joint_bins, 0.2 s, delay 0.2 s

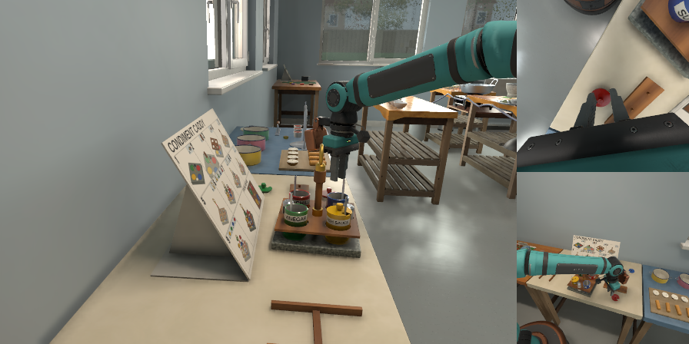R joints 46 2 106 0 71 -9, 484 -437 79, 1 0 -100, 60 80 0, 26. Camera 503 576 408, 20 -93 -31, -98 -21 1

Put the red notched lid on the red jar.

128 131 126 127 128 163 60
